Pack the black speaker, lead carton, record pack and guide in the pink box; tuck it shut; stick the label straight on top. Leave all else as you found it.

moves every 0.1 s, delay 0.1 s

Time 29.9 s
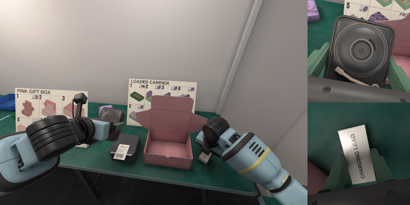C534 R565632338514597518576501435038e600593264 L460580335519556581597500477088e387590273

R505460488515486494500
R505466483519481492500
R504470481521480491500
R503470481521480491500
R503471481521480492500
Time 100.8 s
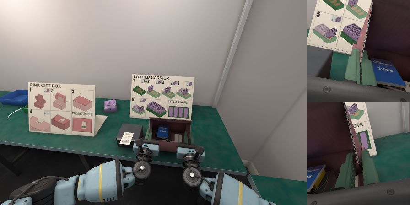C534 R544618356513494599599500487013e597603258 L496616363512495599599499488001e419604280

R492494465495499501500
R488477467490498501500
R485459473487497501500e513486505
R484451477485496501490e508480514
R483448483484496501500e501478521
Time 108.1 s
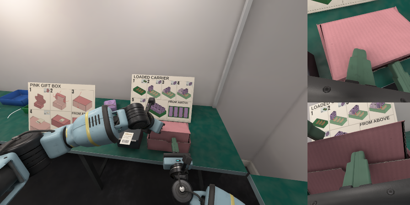C534 R524618345499495600600500501000e592609253 L508608357540574554580500440000e415575297

R503493476490500500500e515497494 L500508496
R507489476487500500500e518493496 L499511495
R512487478485500500500e520490497 L499513495
R518486483485500500500 L499514496
R521486487487500499500 L500513497
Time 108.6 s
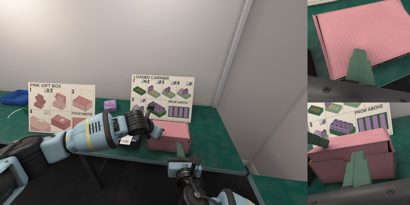C534 R529612333499519598600501501000e602605251 L508614355540574553580500439000e414578296

R519490492490500499500 L500511498
R514493496492500500500 L500508499
R507497498 L500505500
hold
hold
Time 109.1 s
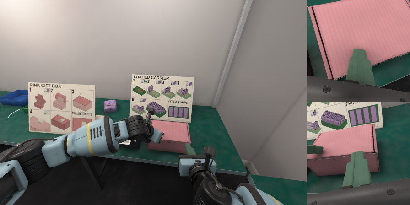C534 R535609330499531595600500501000e608601251 L508618355540574553580500439000e414580295

hold
L500501500
L500503500
L500506500
L500507500
L500506500
L500506500
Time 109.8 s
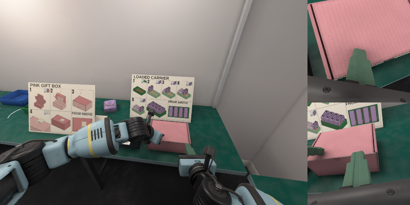C534 R535609330499531595600500501000e608601251 L508619355540574554580500439000e414581295

L499507500499500500500
L500500500499500500500
hold
hold
hold
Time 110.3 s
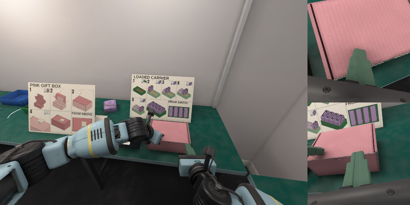C534 R535609330499531595600500501000e608601251 L508619355541574553580500440000e414581295

hold
hold
L499487500499499499500
L497475498499497497510
L489477495498489491507
L481488491496481484509
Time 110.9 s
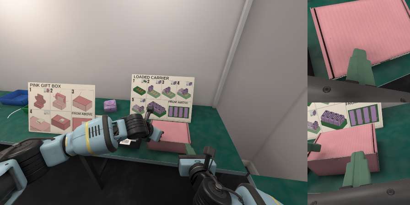C534 R535609330499531595600500501000e608601251 L507614354541574554581498441000e413579295

L478495489496477480500
L477498488496476479504
L477499488496476479500
L477499489496476479503
L477500489495476479500
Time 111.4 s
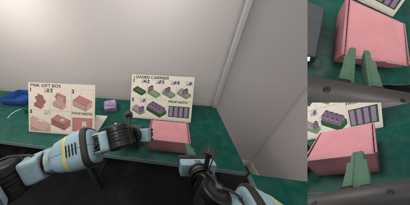C534 R535609330499531595600500501000e608601251 L494610348540562567590459484015e400591282

L476500489495476479504
L476499489496477480500
L476500488496476480504
L476500488496476480500
L476501488496476479504
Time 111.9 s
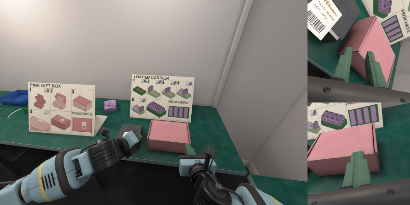C534 R535609330499531595600500501000e608601251 L481610341530554578564428525023e394602269

L475501488496476479500
L476500488495476480503
L477500489495478481500
L480501490496480483500
L488501494498488490500
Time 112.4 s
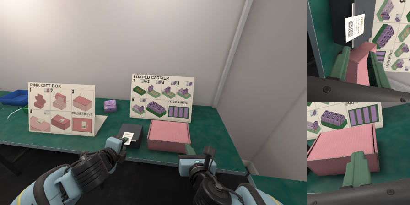C534 R535609330499531595600500501000e608601251 L468610335516553583520416550030e394609259

hold
hold
hold
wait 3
L501500500
hold
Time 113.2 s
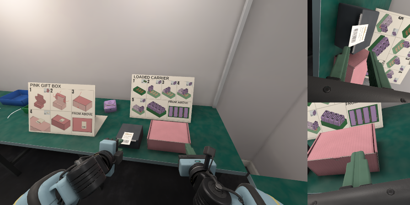C534 R535609330499531595600500501000e608601251 L465611334512553584507415553030e395611256

hold
hold
L500509505509500499500
L500519510517500497500
L499525513521501496500
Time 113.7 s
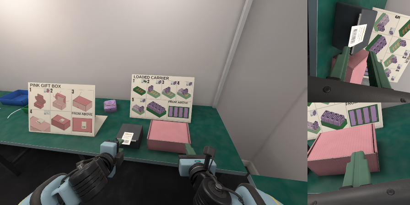C534 R535609330499531595600500501000e608601251 L465613335512545588506411545030e394612254

L500525516522501497500
L503519518514501499500
L504510520506501500500
L503503518
L502502513501500499470
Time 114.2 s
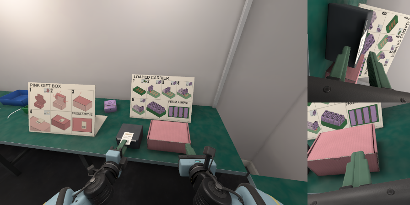C534 R535609330499531595600500501000e608601251 L466623345514521597504402521030e396617244

L501501507
L500500502500500500500
hold
hold
hold
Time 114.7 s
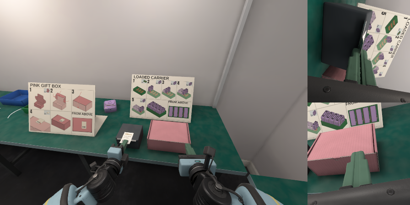C534 R535609330499531595600500501000e608601251 L467622348514520597502402520000e398618246

L499494494
L498487488
L497481486
L497480488499501500500
L496478491497501501500
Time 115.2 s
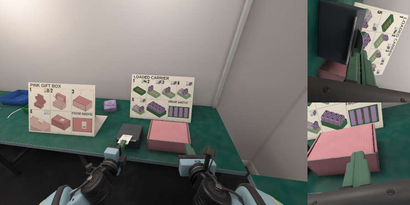C534 R535609330499531595600500501000e608601251 L466615342515521597503402521000e394616246

L495475494495502501500
L493469498492503501500
L492465501490504502500
L493469502491504502500
L494477501492504502500
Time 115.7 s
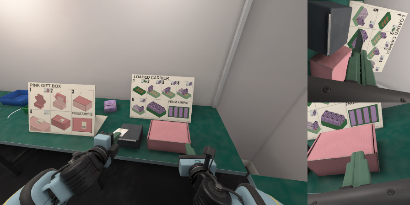C534 R535609330499531595600500501000e608601251 L462599341520535592507406534000e387605256

L496487500
L499496500
hold
hold
R501501512493500510500 L512503503
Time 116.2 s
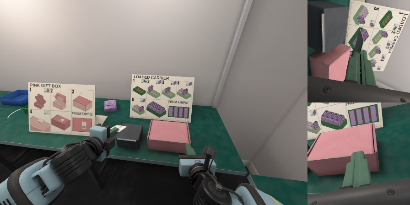C534 R535609330499531595600500501000e608601251 L461595341521539590509408538000e385602258

R503503524487500520500 L524506507501499500500
R504504530484500524500 L535509510502498500500
R504504530482499525500 L543511511502498499500
R503502530482499526500 L548512512502498499500
R503501530483500526500 L549512513503497500500
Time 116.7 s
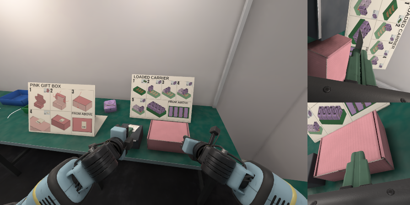C534 R537611346480554582590542494000e609596255 L481601347519536591507407535000e407612266

R502501530483500527500 L550512513503497500500e549509513
R502501530482499526500 L550512513502498499500
R502500530482499526500 L550513513502498499500
R502499530483499526500 L549513513502498500500
R503499528484499524500 L547512512502498500500
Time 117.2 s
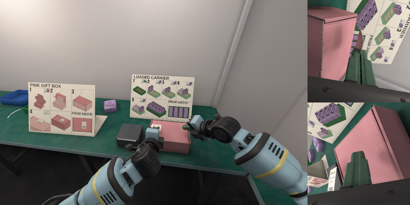C534 R538611363450561562560576474000e605590263 L509607354514532594505405532000e434615271

R502498525486500522500 L545511511502498499500
R500499513491500513500 L535509509502499499500
R500500504 L526507506
L513503503501499500500
L504502501
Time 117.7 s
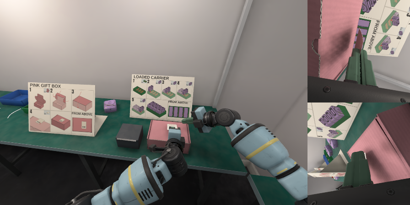C534 R539611370438558553544582462000e599588268 L526611358512529595504404529000e451612273

hold
hold
L499500500
hold
L499500500
L499500501
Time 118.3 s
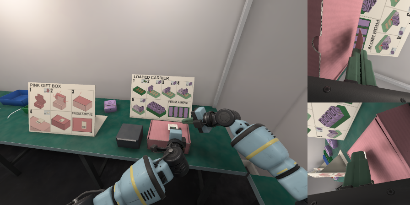C534 R539611369438558553544582463000e600588268 L526612358512529595504404529000e451612273

L499500501
hold
hold
R488502500 L500506500500501499500
R476504501 L501512501
R471505502 L500514502500501500500
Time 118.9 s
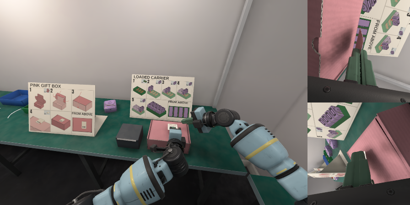C534 R535612369438558553544582463000e597589269 L526614359513529595503404529000e451613272

R473506502 L501511501500502500500
R480511501 L501507501
R489514500
R496510500
hold
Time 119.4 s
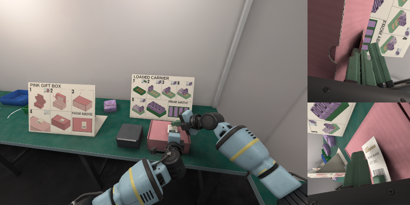C534 R525616370438558553544582463000e591590271 L526618359514529595504404529000e450613272

hold
hold
hold
L501500500
hold
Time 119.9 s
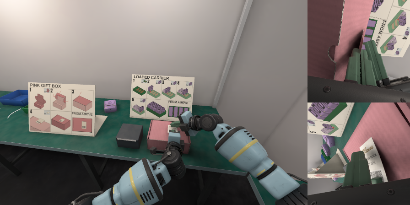C534 R525617370438558553544582463000e591591271 L526617359514529595504404529000e450613272

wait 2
R500501500
R500504500
R500506500
R500506500
R500505500
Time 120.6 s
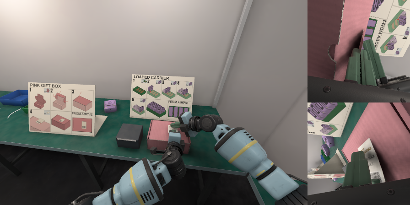C534 R525619370438558553544582463000e591592270 L526617359514529595504404529000e450613272

R500505500
R500506500
R500507500
R500499500
hold
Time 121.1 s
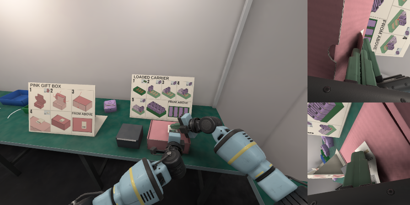C534 R525620370438557554544582463000e590592270 L526617360514529595504404529000e450613272

hold
hold
hold
hold
R500502501
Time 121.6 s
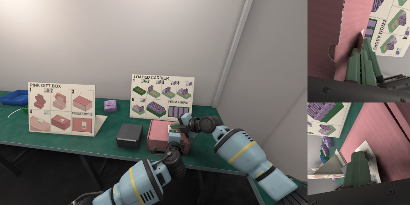C534 R525620370438558553544582463000e590592270 L526617359514529595504404529000e450613272

hold
R500502500
R500502500
hold
hold
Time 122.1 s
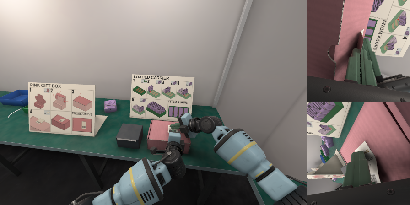C534 R525620370438557554544582463000e590592270 L526617360514529595504404529000e450613272

L500498500500500500510
L500495500500500500513
hold
L500498497
L498497489
